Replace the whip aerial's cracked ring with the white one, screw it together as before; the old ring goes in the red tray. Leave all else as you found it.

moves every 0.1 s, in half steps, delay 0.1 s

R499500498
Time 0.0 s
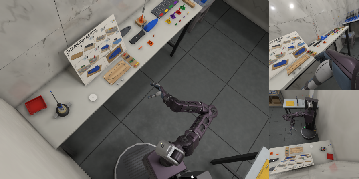C566 R568813381413546516520503598081t513490603i518589604m503590605r489590602l476588586e664817349

Rm500499500
Ri498500500m500484499r500491501l500498501
Ri496500500m500463488r500464495l502480506
Ri496500500m501453468r502446473l505455497
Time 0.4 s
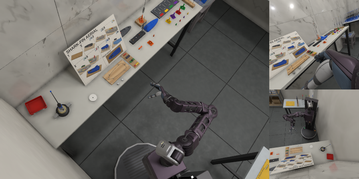C566 R568813381413546516520503598078t513490603i516589604m503571603r489576603l477582588e665817349

Ri497500500m502465463r502457456l506449473
Rl503468461
Rl502490471
Rm500499494l501500488
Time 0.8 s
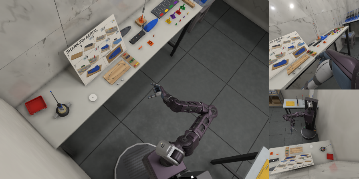C566 R568813381413546516520503598061t513489603i513589604m505537567r491533560l482533555e665817349

Rr500500496l501500495
R497496499m500500497r500501497
R497492499r500501497e500492500
R497484499l500500499e502484499
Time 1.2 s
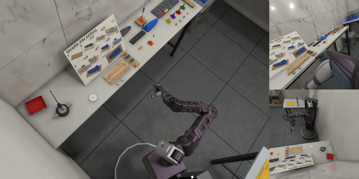C566 R568813381413546516520503598061t513489603i513589604m505536563r491534556l482533551e664817349

R497476499e504474498
R499468498e501468497
R499462498e503462497
R499456498e501456497
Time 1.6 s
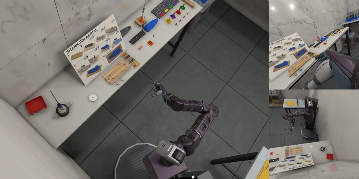C566 R568807381413546516520503598061t513489603i513589604m505536563r491534556l482533550e664811349

R497450499e500452500
R497444499e499450503
R497446499e499452503
R497452499e500456500
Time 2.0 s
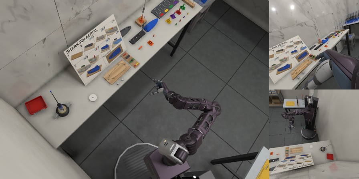C566 R568796381413546516520503598061t513489603i513589604m505536563r491534556l482533550e664801350

R499456498e503454497
R499454498e504452498
R499458498e502458499
R497464499e502466499
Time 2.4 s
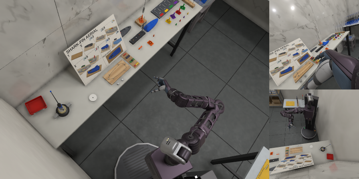C566 R568787381413546516520503598061t513489603i513589604m505536563r491534556l482533550e664792350

R497464499e501464497
R497458499e501456497
R497454499e504452498
R499454498e502454499
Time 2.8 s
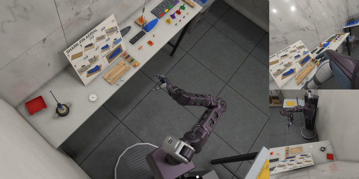C566 R568779381413546516520503598061t513489603i513589604m505536563r491534556l482533550e664784350

R499464498e503462497
R499460498e501460497
R497458499e502456499
R497458497e502460499
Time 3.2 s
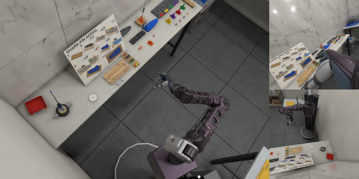C566 R568771381413546516520503598061t513489603i513589604m505536563r491534556l482533550e664776350

R497462499e503460497
R497456499e503454497
R499452498e504450498
R498456496e502456499
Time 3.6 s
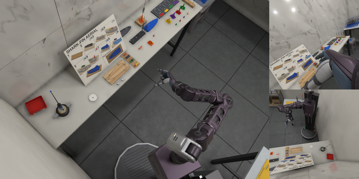C566 R568762381413546516520503598061t513489603i513589604m505536563r491534556l482533550e664767350

R499460498e501460497
R497458499e501458497
R497452499e502452499
R497456497e502456499
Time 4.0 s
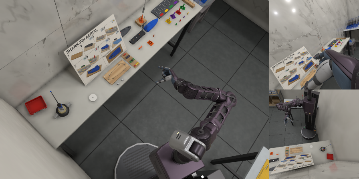C566 R568753381413546516520503598061t513489603i513589604m505536563r491534556l482533550e664759350

R497456499e502456499
R497458499e503456497
R499454498e503452497
R499454498e503452497
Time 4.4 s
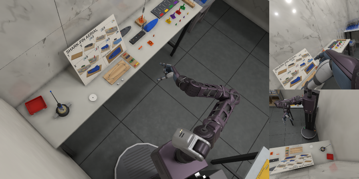C566 R568744381413546516520503598061t513489603i513589604m505536563r491534556l482533550e664750350

R499454498e504454498
R497460499e502460499
R497462499e502462499
R497464499e501464497
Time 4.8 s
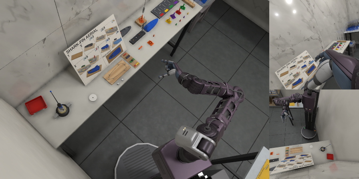C566 R568736381413546516520503598061t513489603i513589604m505536563r491534556l482533550e664741350

R497460497e503458497
R497458497e503454497
R498462496e507454495
R499470498e507462495
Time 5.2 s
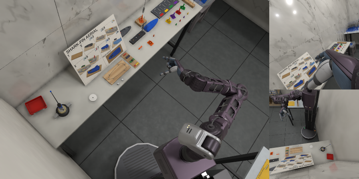C566 R568728381413546516520504598061t513489603i513589604m505536563r491534556l482533550e664733349

R499478498e505474496
R497486499e501486497
R497492499
hold
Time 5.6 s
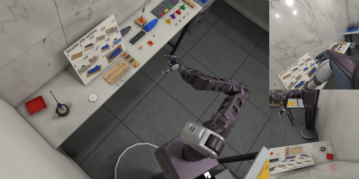C566 R568725381413546516520503598061t513489603i513589604m505536563r491534556l482533550e664729349

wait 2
R497502499
R496506500
R496512500e497514497
R494518502e500524496
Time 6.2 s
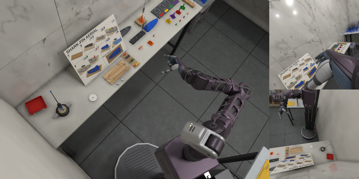C566 R568726382413546516520503598061t513489603i513589604m505536563r491534556l482533550e664731349

R495528504497498499500e499530492
R496536506e499536487
R499542507497500499500e499544483
R504548509497502499500e499552477
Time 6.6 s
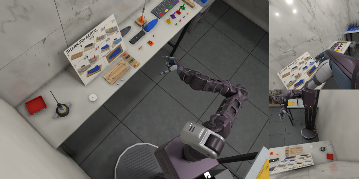C566 R568732383413546514519505598061t513489603i513589604m505536563r491534556l482533550e663738347

R510558509497504497500e502556469
R517568510497508497500e505560459
R524574510496510495500e506560452
R534582508495512493500e510560442
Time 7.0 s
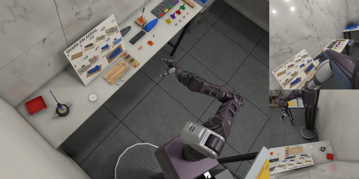C566 R571745385414548516522507597061t513489603i513589604m505536563r491534556l482533550e664750339

R545588505494514490500e513558432
R557594502495516487500e518552423
R568598497493518483500e519544416
R579600491492520482500e521536411
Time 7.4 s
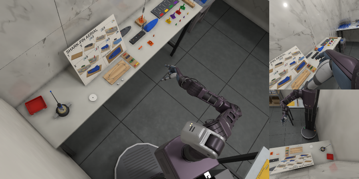C566 R581763387419555522532509594061t513489603i513589604m505536563r491534556l482533550e667760324

R588598483491520478500e521526406
R594594476492520475500e523516406
R596586471493518473500e523504410
R597578468492518471500e521498415
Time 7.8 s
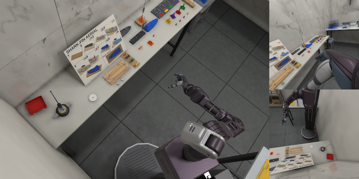C566 R600783383432567529546508589061t513489603i513589604m505536563r491534556l482533550e671764305

R596568464490516472500e519492422
R590558462491514473500e518486429
R580546464493510477500e516482439
R567536468493508479500
